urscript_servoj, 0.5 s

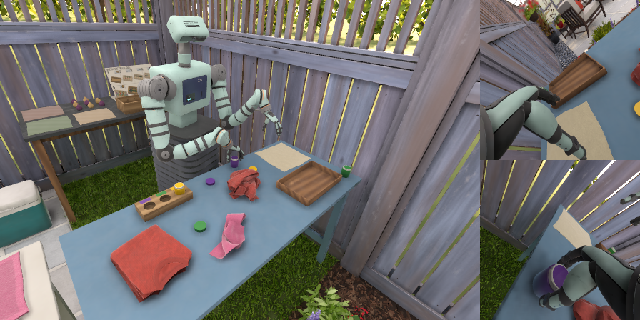R joints 18 13 -45 109 47 -84 20, 338 33 46, 0 0 -100, 50 87 0, 59, tips 13 3 105, 18 75 106, 4 75 106. L joints 28 -8 7 120 38 -131 44, 476 188 207, 0 0 -100, -100 0 0, 81, tips 13 10 103, 18 -89 104, 3 -90 105. Torso joints 289. Base. Camera 986 -942 775, -45 72 -53, 83 55 4
servoj([0.3197, 0.2298, -0.7860, 1.9050, 0.8226, -1.4718, 0.3433]) # right
rq_move(69) # right
set_thumb([0.013, 0.003, 0.105]) # right
set_index([0.018, 0.075, 0.106]) # right
set_middle([0.004, 0.075, 0.106]) # right
servoj([0.4858, -0.1414, 0.1138, 2.1028, 0.6556, -2.2910, 0.7679]) # left
rq_move(0) # left
set_thumb([0.013, 0.010, 0.103]) # left
set_index([0.018, -0.089, 0.104]) # left
set_middle([0.003, -0.090, 0.105]) # left
set_torso([0.289])
set_base([0.000, 0.000, 0.0000])

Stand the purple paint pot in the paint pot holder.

rq_move(116) # right
set_thumb([0.013, 0.011, 0.105]) # right
set_index([0.018, 0.067, 0.106]) # right
set_middle([0.004, 0.065, 0.106]) # right
